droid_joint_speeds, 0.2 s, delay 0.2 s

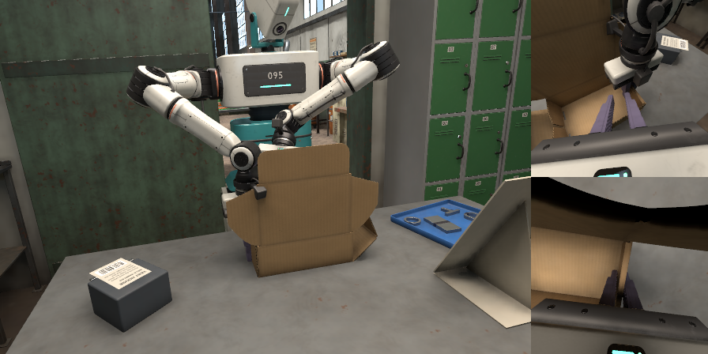R joints 94 28 -126 91 -86 56 -119, 470 -164 20, 0 0 -100, -1 -100 0, 13. L joints 99 3 -121 118 -148 64 -62, 423 -97 135, 60 -37 -71, -42 -90 12, 26. Torso joints 394. Base. Camera 1277 -293 460, -94 20 -28, 23 97 -6

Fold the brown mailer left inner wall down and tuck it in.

[0.00, 0.00, 0.00, 0.00, 0.00, 0.00, 0.00, 0.90, 0.40, 0.88, -0.24, 0.05, 0.79, -1.08, -0.68, 0.60, 0.000, 0.000, 0.000, 0.00]
